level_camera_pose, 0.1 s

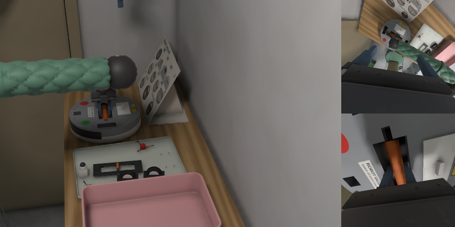R -303 1085 1865, 0 100 0, 98 0 19, 29. L -231 574 1893, 0 100 0, 50 0 -87, 110. Camera 1921, 0 50 86, 100 0 0
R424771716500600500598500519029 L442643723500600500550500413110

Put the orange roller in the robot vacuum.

R424771716500600500598500519044 L442644723
